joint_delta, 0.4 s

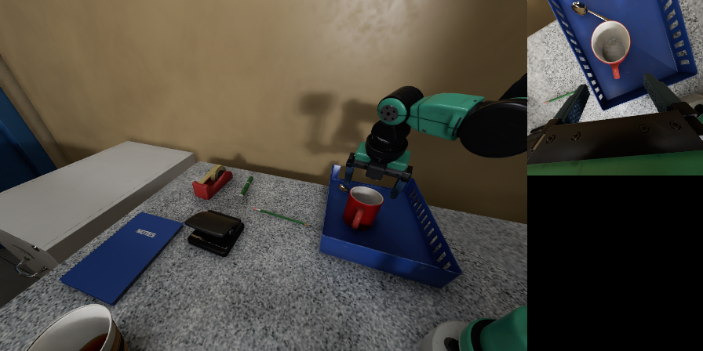R joints -5 -14 105 -19 82 -114, 273 -32 918, 17 -30 -94, -86 -50 1, 76. Camera 81 302 1147, 76 -36 -55, -42 -91 0

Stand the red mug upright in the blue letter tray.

done
